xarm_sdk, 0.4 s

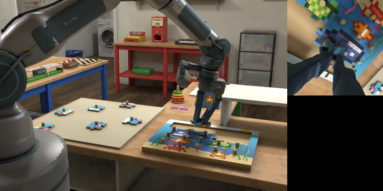R 611 -268 68, -8 15 -99, -45 88 17, 9. Base. Camera -434 -660 461, 83 49 -27, 50 -86 0
arm.set_servo_cartesian([611.4, -268.0, 67.9, 170.3, -0.2, -152.7])
arm.set_gripper_position(89)
base.move(0.0, 0.0, 0.0)

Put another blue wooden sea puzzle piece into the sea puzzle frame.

arm.set_servo_cartesian([599.8, -341.8, 60.0, 170.3, -0.3, -181.5])
arm.set_gripper_position(0)
base.move(0.2, 0.2, 0.0)
